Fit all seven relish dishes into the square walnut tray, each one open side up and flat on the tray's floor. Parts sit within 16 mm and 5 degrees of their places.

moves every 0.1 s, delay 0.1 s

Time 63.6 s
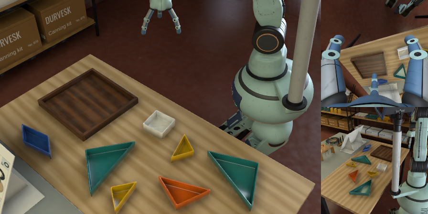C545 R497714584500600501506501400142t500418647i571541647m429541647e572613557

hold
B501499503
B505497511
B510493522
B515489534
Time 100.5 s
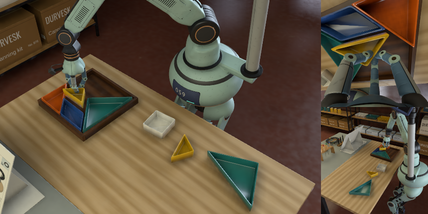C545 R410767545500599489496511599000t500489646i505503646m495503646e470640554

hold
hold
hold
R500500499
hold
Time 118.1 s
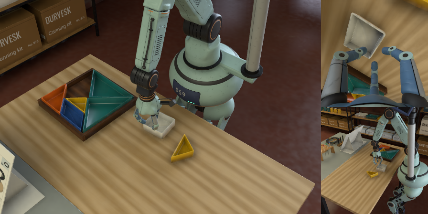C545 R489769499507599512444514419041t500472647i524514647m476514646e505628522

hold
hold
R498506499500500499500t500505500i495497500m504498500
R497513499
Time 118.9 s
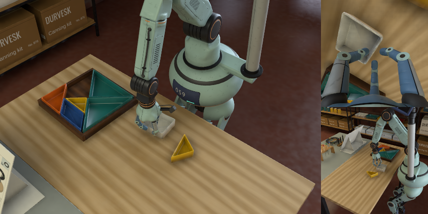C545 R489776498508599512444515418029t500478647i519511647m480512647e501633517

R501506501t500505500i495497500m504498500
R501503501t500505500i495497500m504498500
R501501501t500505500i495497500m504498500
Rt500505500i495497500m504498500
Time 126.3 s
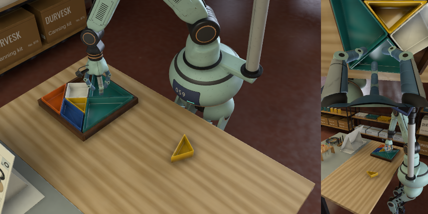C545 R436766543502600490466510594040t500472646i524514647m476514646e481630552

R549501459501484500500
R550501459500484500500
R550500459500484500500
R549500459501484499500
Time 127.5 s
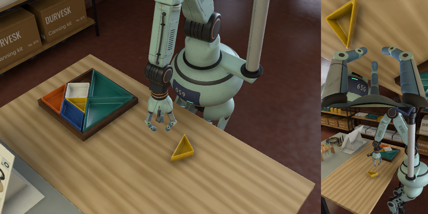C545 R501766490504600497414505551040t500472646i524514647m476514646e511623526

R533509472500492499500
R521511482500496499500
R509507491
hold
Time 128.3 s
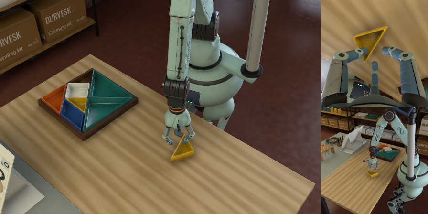C545 R514770479505600498410505543040t500472646i524514647m476514646e517627516

R498509497t500504501i495497500m503498501
R498514497t500504500i496498500m503498500
R499515498t500505500i497498500m504498500
R500513499t500506500i496497500m505497500
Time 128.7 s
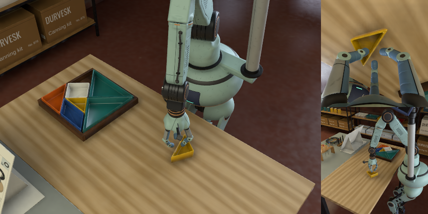C545 R513775478505600497409505542029t500477647i519511647m480512647e516630513

R501509499t500505500i496497500
R502505500t500505500i496498500m504498500
Rt500505500i496498500m505497500
R501501500t500505500i496498500
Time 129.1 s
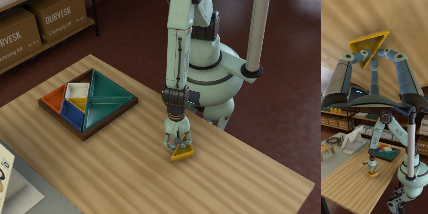C545 R513778478505600497409505542018t500484647i514508646m484509647e515633509

R501500499t500505500i496498500m505497500
R501500499t500505500i496497500m505497500
Rt500501500i496497500m505497500
Ri500499500m505497500
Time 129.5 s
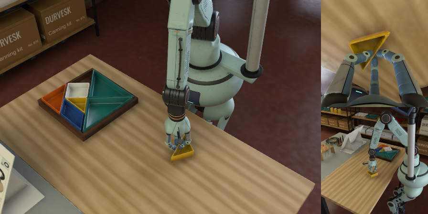C545 R514778478505600497409505542009t500489647i511507647m489507647e516633509

Rt500499499m506496499
R501501500t500502499i498498499m503498499
Rt500512494i486492492m513492491
Rt500520489i476486483m522486482
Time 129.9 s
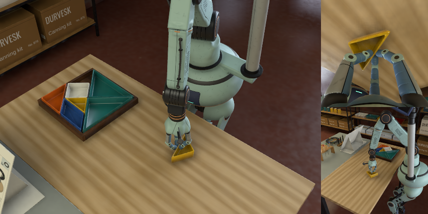C545 R514778478505600497409505542006t500488647i510506647m493506648e516633509

Rt500525484i472483476m527482475
R500498500i474484478
R500488500i474484478m525483478
R499476501m526483477
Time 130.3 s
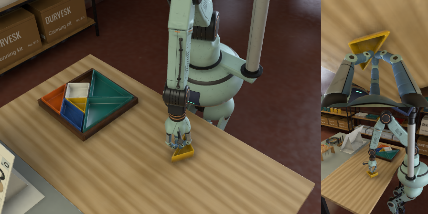C545 R514778478505600497409505542000t500490646i506505645m495505645e516633509

R494462506
R487454513
R473463526500502500500
R460481538500503500500
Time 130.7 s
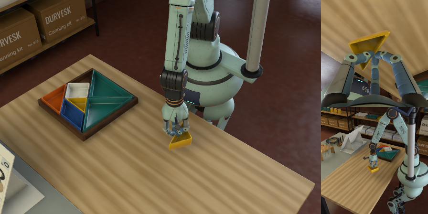C545 R510761482504600496410505542000t500490646i506505645m495505645e518623522

R453493542501503500500
R452498544501504500500
R452500546501504500500
R451500546500504500500
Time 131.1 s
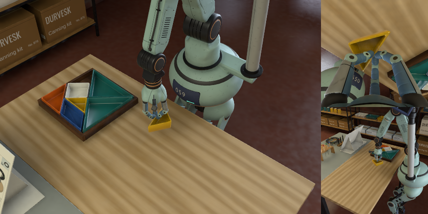C545 R490758500505600496412506547000t500490646i506505645m495505645e513618534

R451500546500504501500
R452500545501504501500
R452500545501505501500
R451501545501505501500
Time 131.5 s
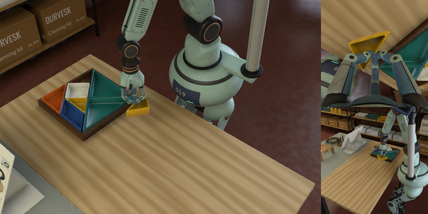C545 R470758520505600496415507552000t500490646i506505645m495505645e505619542

R451501546501504501500
R451500545501504501500
R452500545501505501500
R451500546501505500500
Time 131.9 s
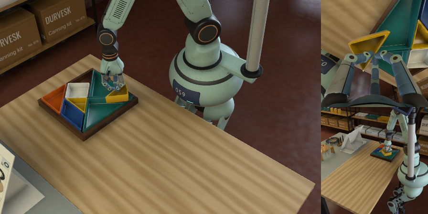C545 R449758539504600495419506558000t500490646i506505645m495505645e495621548

R451500546501504500500
R451501546501504501500
R451501546501504501500
R452501545501504501500
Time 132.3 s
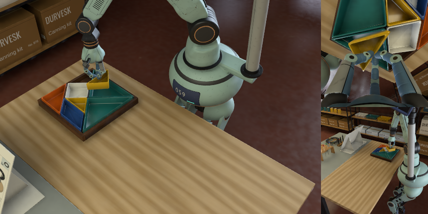C545 R428758559504600495423506563000t500490646i506505645m495505645e483627557

R453504544501504501500
R457508540501503500500
R469514529
R481516517500501501500
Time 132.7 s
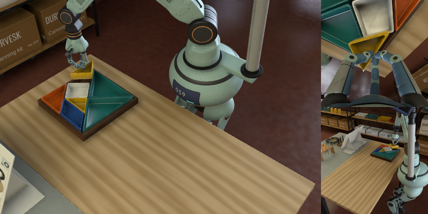C545 R409761577505600496426506567000t500490646i506505645m495505645e471637566

R492510507
hold
R500500500
hold
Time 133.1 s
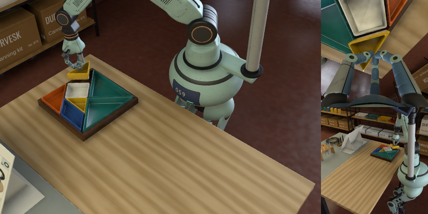C545 R406764579504600495427506568000t500490646i506505645m495505645e467642569

R500500500
R502503502500502498500
R503506503500504497500
R501509502
R500511500500501499500
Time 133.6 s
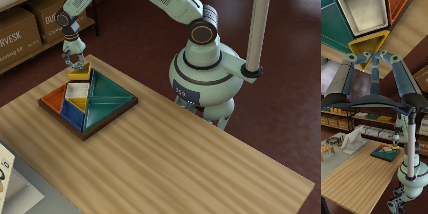C545 R407766580506600495429507570000t500490646i506505645m495505645e466643569

R500514500
R500516500
R500516500
R500514500
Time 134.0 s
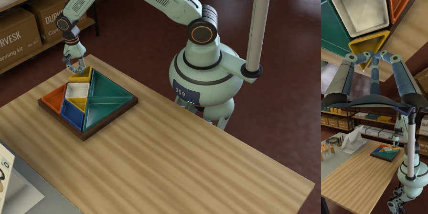C545 R407772580507600495429508570000t500490646i506505645m495505645e463647570

R500511500
R500508500
hold
hold
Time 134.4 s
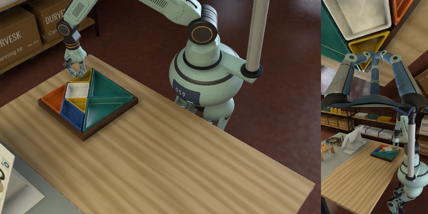C545 R407777580506600495429508570000t500490646i506504645m495505645e461650570

Rt500518490i480487485m520487484
R500501500t500506497i493495496m507495496
R500500500t500499500i501500500m499500500
Rt500497500i503502500m497502500
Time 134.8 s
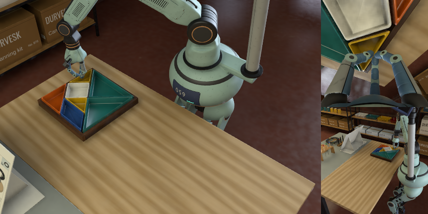C545 R407777580506600496429508570001t500489646i507504645m495505646e461650570

R499499501t500496500i504503500m496503500
R499497501t500483499i514508500m484509500
R500489500t500470498i524513501m474514501
R502478499t500471499i527515501m471515501
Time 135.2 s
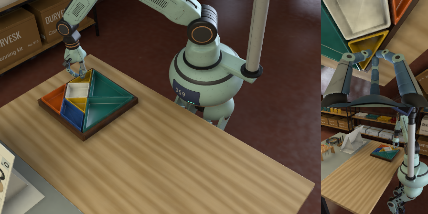C545 R406776580506600495429508570013t500482647i511508645m490508646e461650570

R505463499t500483500
R508452499i511506500
R517450499
R526455499
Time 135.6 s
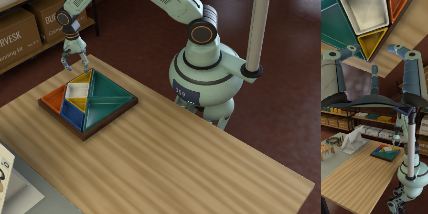C545 R408761580506600495429507570071t500455646i537522647m463522647e468640569

R526465499m499500500
R521476499
R511489499
R503497500
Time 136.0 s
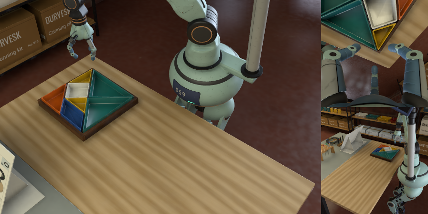C545 R418746580506600495429507570074t500455646i538522646m461523647e481628567

hold
hold
hold
hold
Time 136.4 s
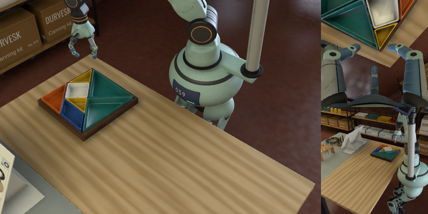C545 R419745580506600495429508570074t500455646i538522646m461522647e482627567

hold
hold
hold
hold
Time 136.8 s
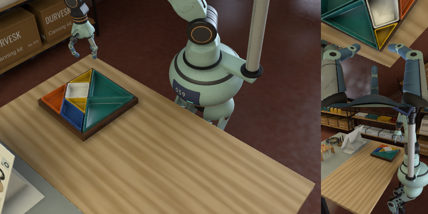C545 R419745580506600495429508570074t500455646i538522646m461522647e482627567

hold
hold
hold
hold
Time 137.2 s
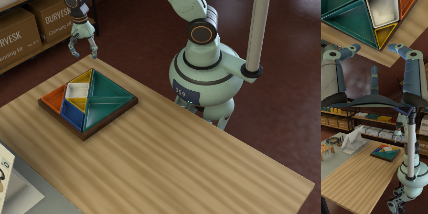C545 R419745580506600495429508570074t500455646i538522646m461522647e482627567

done
